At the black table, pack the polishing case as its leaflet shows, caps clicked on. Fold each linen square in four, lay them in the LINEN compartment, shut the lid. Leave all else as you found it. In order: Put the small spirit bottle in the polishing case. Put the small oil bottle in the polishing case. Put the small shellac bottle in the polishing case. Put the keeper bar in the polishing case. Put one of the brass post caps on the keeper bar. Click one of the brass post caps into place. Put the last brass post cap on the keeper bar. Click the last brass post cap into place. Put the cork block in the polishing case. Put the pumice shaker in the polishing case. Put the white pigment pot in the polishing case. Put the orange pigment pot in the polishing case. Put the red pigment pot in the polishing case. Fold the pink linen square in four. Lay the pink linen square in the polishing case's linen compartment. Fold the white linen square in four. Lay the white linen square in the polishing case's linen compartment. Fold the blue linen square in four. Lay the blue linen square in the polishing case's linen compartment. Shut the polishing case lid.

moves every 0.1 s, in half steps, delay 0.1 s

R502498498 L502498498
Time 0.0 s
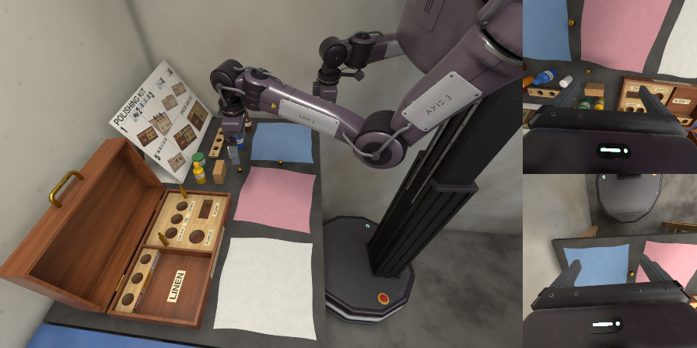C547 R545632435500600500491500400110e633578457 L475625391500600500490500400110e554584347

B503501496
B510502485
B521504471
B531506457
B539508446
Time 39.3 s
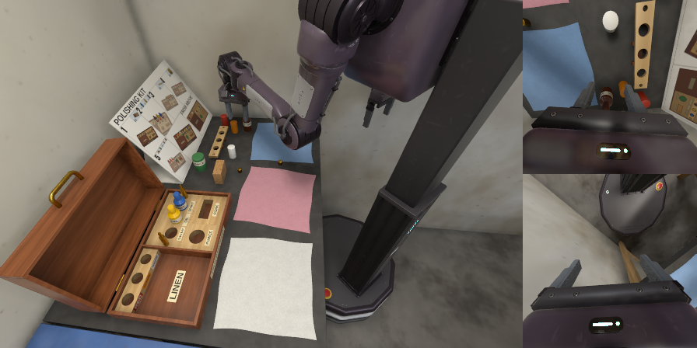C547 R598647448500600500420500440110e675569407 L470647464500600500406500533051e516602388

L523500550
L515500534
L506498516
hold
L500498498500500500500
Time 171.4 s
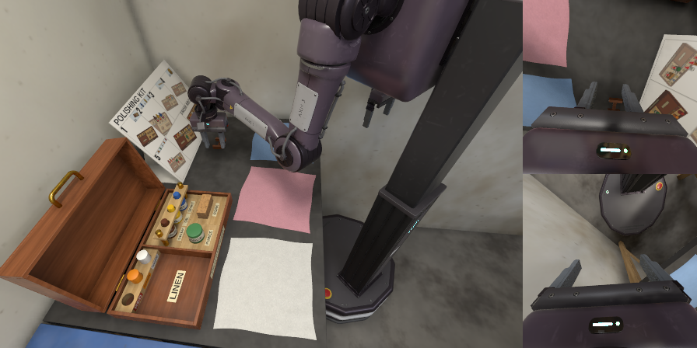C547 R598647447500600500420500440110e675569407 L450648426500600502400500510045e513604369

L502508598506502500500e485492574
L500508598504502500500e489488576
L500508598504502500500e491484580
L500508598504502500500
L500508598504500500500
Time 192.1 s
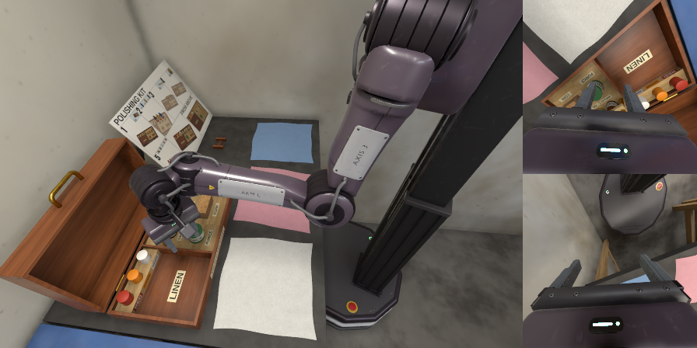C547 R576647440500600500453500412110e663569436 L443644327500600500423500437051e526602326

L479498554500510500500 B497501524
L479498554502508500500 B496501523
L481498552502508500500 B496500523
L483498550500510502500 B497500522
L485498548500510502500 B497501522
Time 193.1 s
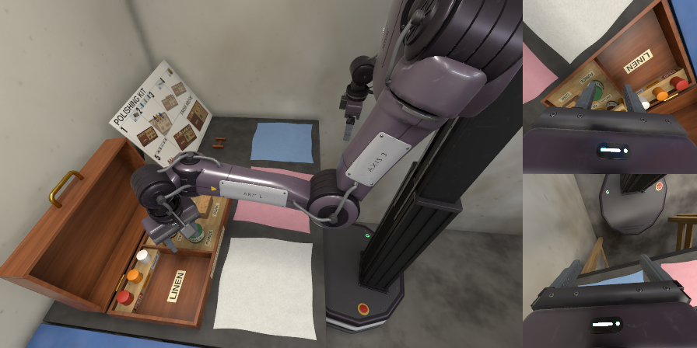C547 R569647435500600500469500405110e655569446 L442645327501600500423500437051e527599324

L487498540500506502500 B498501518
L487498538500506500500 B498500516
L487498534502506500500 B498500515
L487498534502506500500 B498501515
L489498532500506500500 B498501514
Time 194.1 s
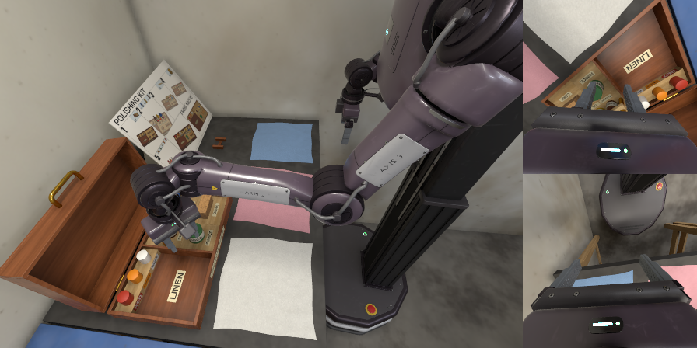C547 R565647431500600500481500402110e649569452 L443644327500600500423500436051e529596324

L494498516500504500500 B499500507
L496498514 B499500506
L498500512500502500500 B499500505
L500500508 B500500504
L500498506
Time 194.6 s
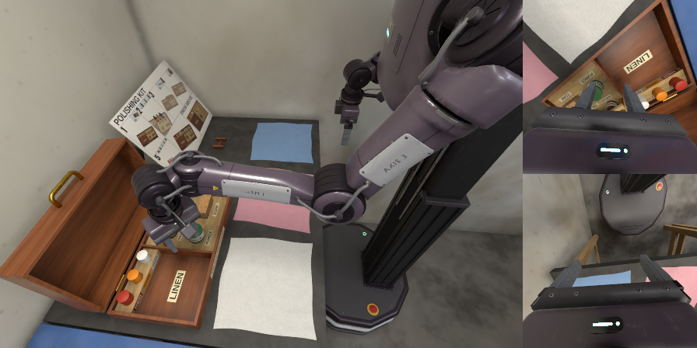C547 R564647430500600500483500401110e648569453 L443644327500600500423500436051e529595324

B500500501
L500498500
hold
hold
R492504494500494500500 L510500506500504500500
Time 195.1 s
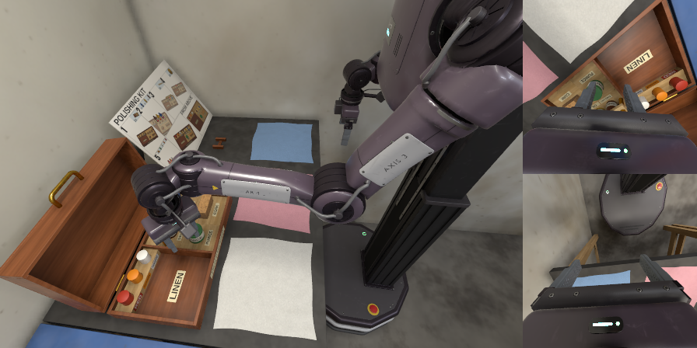C547 R564647430500600500483500401110e648569454 L443644327500600500423500436051e529595324

R478508488500486500500 L518504512500510500500
R464514485500478500500 L528506517500514500500
R456518481500470500500 L534508521500518500500
R452518477500468500500 L538510521500520500500
R452518475500470502500 L538508523500520500500
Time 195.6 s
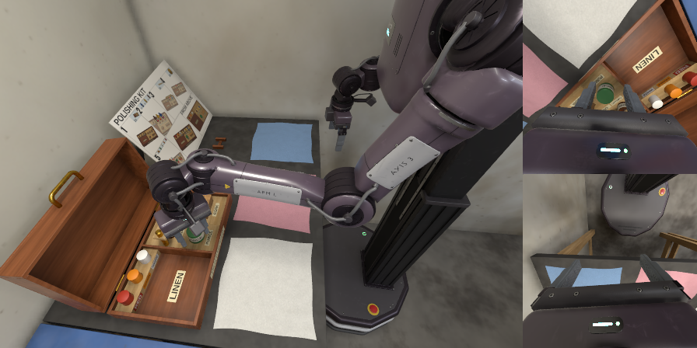C547 R553651426501600500506500400110e638581454 L450646332500600500415500448051e536599323

R452518475500470502500 L538508523500520500500
R452520477498468500500 L538508523502520500500
R452520477498468500500 L538508523502518500500
R452518477500470500500 L538508523500520500500
R456516479500470500500 L538510523500520500500
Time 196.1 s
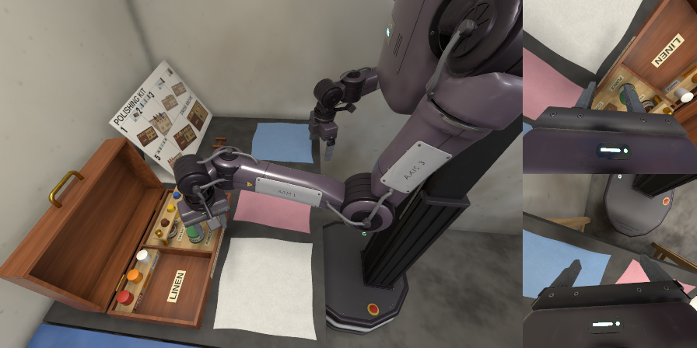C547 R541656420500600500532500405110e627591450 L459649338500600500407500463051e544602323

R460516479500468502493 L538510523500520500500
R462514479500468502500 L540510525500520500500
R462514479500470500484 L542512527500520500500
R462514477498470500500 L540514527500518500500
R464514477500468500475 L540516525500518500500
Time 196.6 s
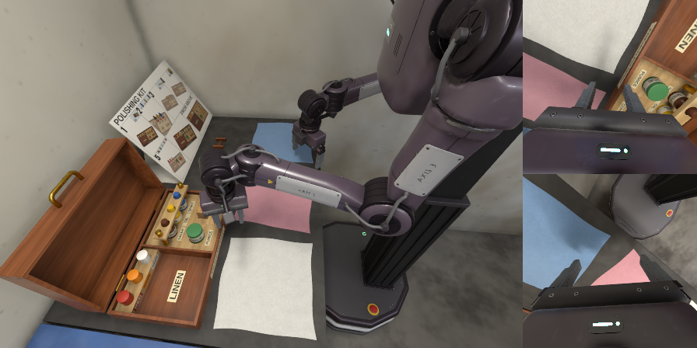C547 R528661413500600500561500421101e613600444 L471652346500600500401500483051e555604322

R466512477500468500500 L540520527500518500500
R468510479500470502491 L543522529500518500500
R468510479498470502500 L545524529500518500500
R468512479500468500491 L545524529502518500500
R468512479500468500500 L545526531502516500500
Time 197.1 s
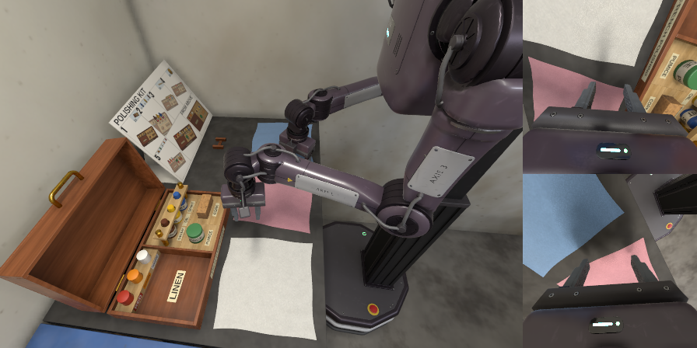C547 R519664408500600500580500440071e604603442 L481658353500600500400500499051e563605322

R470510479500470500491 L547526531500516500500
R470510479500470500500 L547526529500518500500
R470510479500470500494 L545526529500518500500
R472510481500472502500 L540522527500516500500
R476508482498476502497 L536520521500514500500
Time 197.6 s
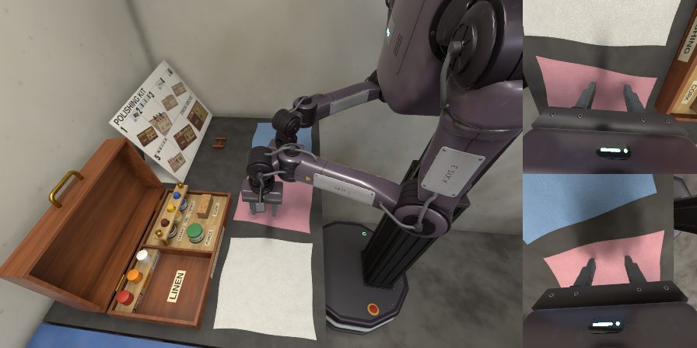C547 R509668401500600500595500468053e591605438 L494666362500600500401500516051e573605321

R482506488498482500500 L526514518500510500500
R488504492500488500500 L518510512500506500500
R496502494 L510504506
hold
hold
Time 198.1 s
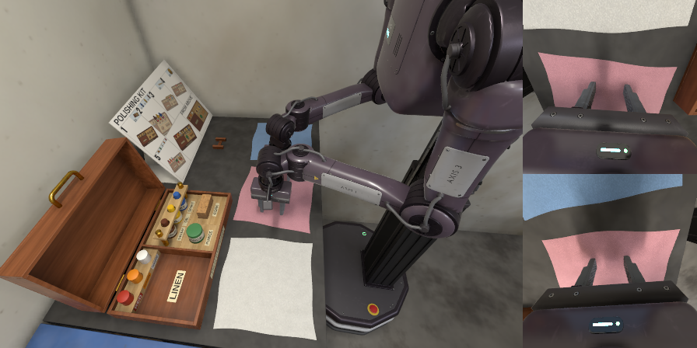C547 R506669399500600500598500478050e587605437 L498669364500600500402500522051e575605321

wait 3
R500498502
R500498504
R502498502
hold
hold
R502500500
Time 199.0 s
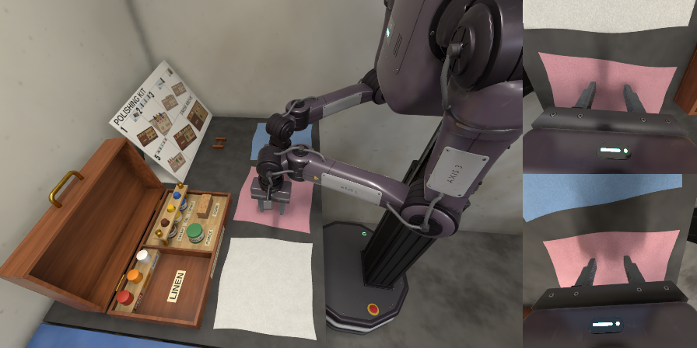C547 R506669400500600500598500478050e587605437 L498669364500600500402500521051e575605321

R502504500 L502502500
R502506500 L502506500
R500508500 L502508500
R500508500 L502508500
R502508500 L502508500
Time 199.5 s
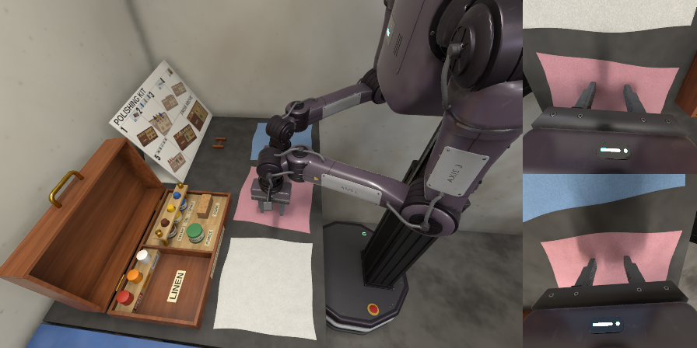C547 R506671400500600500598500478050e586605437 L498670364500600500402500521051e575605322

R502508500 L502508500
hold
hold
R502498500 L502498500500500500497
hold
hold
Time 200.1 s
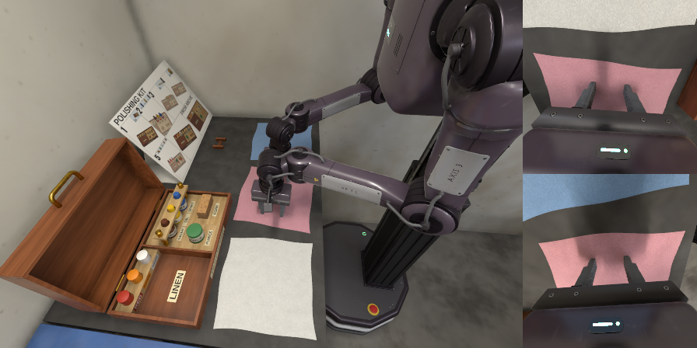C547 R506671400500600500597500478050e586605438 L498671364500600500402500521051e575605322

L502500500500500500509
hold
R502500500
hold
R502502500
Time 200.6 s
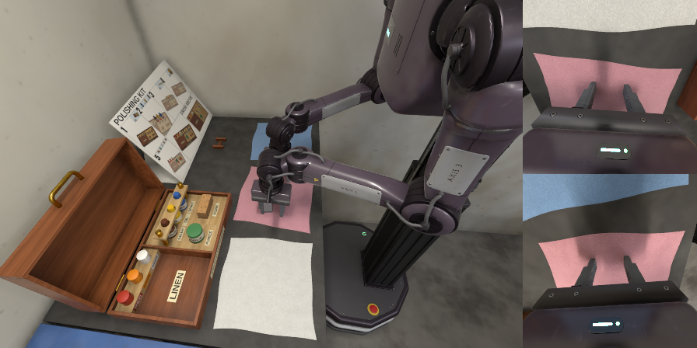C547 R506672400500600500598500478050e586605438 L498671364500600500402500521050e575605322

L500502500
L500504500
hold
R502504500
R502504500500498500493 L500502500500500500493
hold
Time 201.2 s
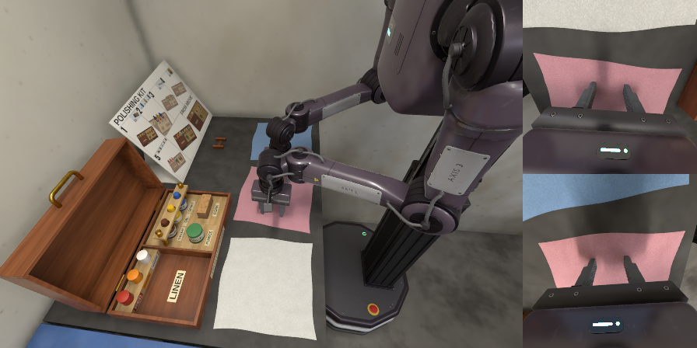C547 R506672400500600500598500478050e586605438 L498671364500600500402500521050e575605322

R502504500500500500500
R502502500 L502504500500500500504
hold
L502502500
R502504500500500500493 L502502500500502500493
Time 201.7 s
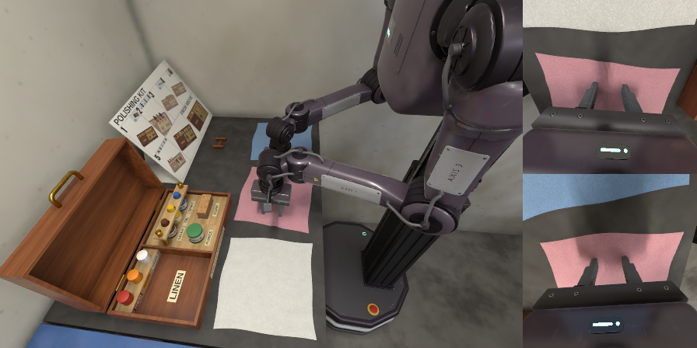C547 R506672400500600500598500478044e586605438 L498671364500600500402500521044e575605322

hold
R502502500 L502504500500500500500
L502504500500500500504
hold
R502504500
